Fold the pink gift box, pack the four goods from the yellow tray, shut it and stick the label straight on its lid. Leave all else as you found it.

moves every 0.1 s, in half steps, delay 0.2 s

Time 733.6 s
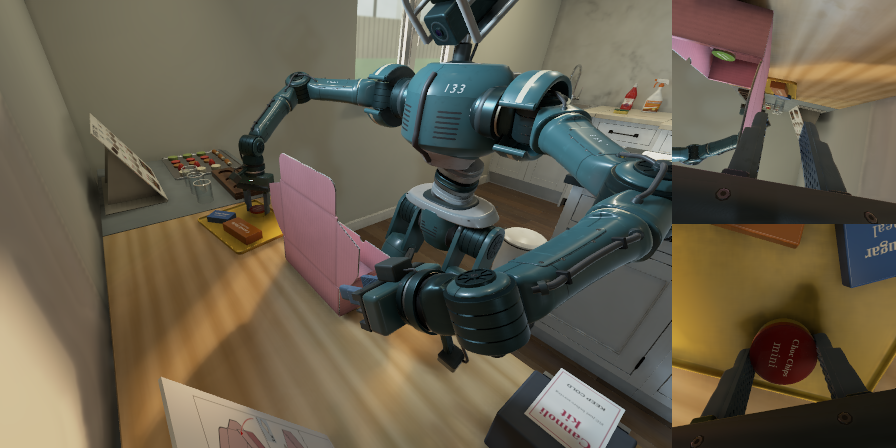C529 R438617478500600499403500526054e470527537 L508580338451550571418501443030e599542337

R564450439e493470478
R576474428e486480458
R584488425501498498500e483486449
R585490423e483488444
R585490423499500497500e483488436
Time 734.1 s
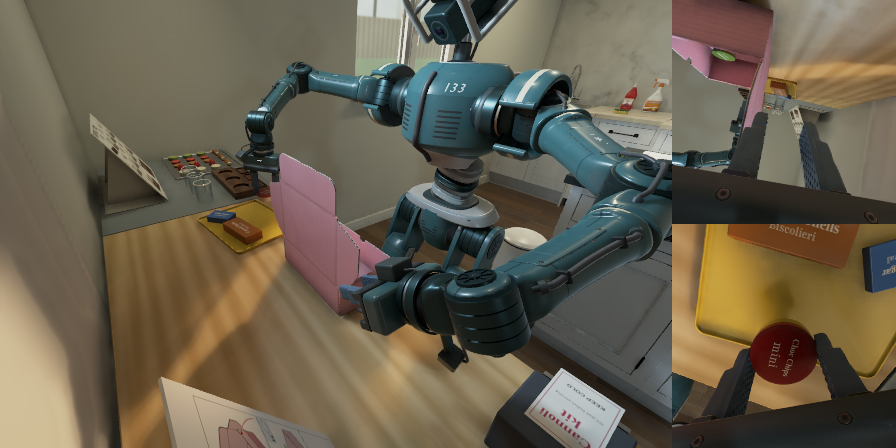C529 R450600466499600500404499526054e470520535 L509580338451550571418500443030e599541337

R583492422499500497500e485486426
R581492421e489486417
R580494419e492486414
R579496416
R577498416499498497500
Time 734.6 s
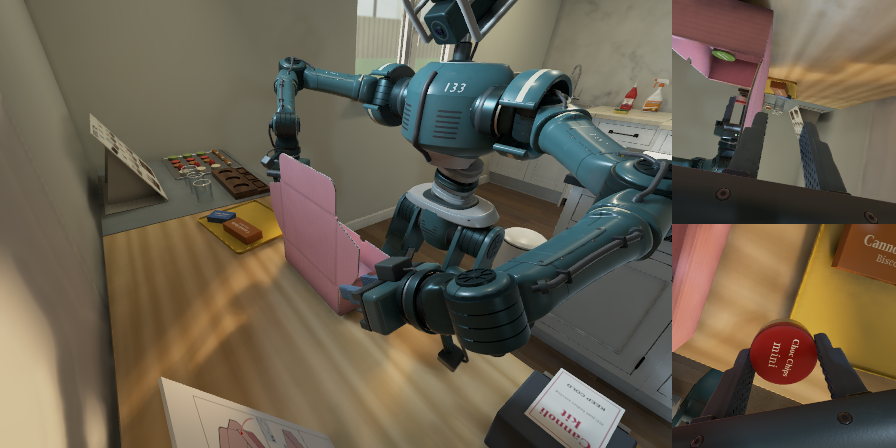C529 R472597447499600500403499526054e466516517 L509580338451550571418500443030e599541337

R576500417
R574500417e517496399
R575498415
R575500415
R574500417
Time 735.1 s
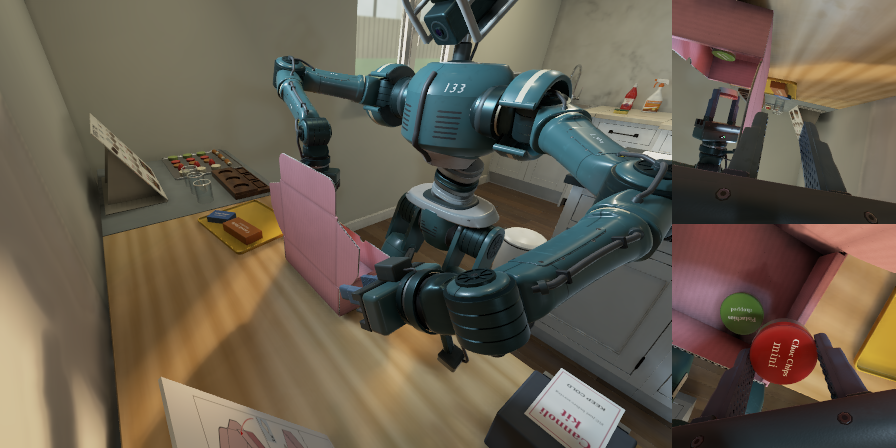C529 R491597425500600500403500525054e467516492 L508580338451550571418500443030e599541337

R569500424
R544498450
R518500481
hold
hold
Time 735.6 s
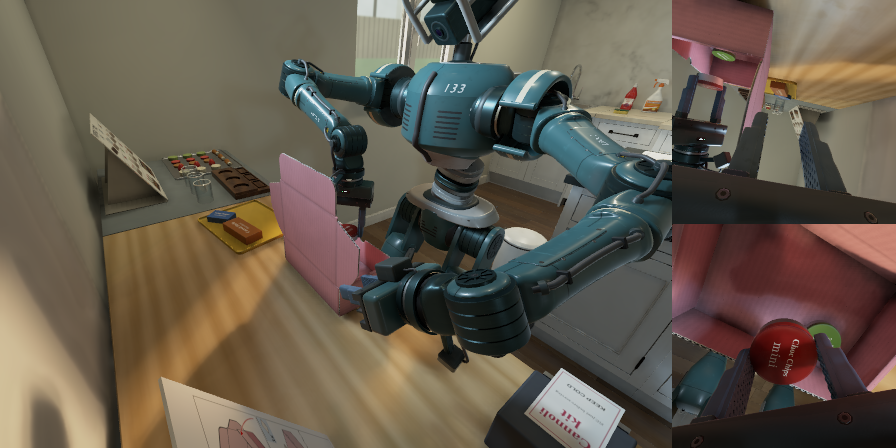C529 R509597406499600500403499525054e476518469 L509580338451550571418500443030e599542337

hold
hold
R499530502e503508493
R499558504
R501576503
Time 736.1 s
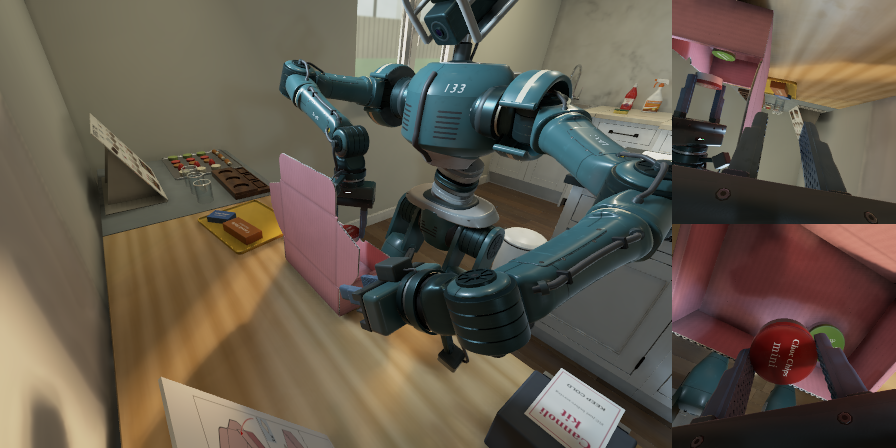C529 R509597406500600499403500525054e476518469 L509580338451550571418500443030e599542337

R501572503
R501562503500500500500
R499550502
R500540500
R500534500500500500510
